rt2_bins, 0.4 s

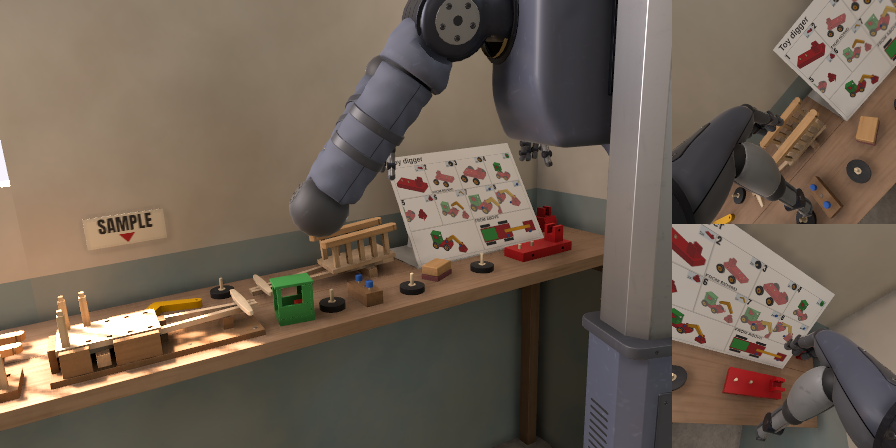R 490 -137 258, 0 0 -100, 100 0 0, 96, tips 15 -12 123, 21 106 124, 4 106 125, -13 107 122, -28 104 102. L 401 249 274, 0 0 -100, -100 0 0, 96, tips 15 12 123, 21 -106 124, 4 -106 125, -13 -107 122, -28 -104 102. Base. Camera -709 491 443, 96 -11 -24, -13 -99 -7

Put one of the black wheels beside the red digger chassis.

0 129 129 128 128 128 128 0 128 128 128 128 128 128 128 128 128 128 128 128 128 128 128 128 129 128 128 128 128 0 128 128 128 128 128 128 128 128 128 128 128 128 128 128 128 128 128 118
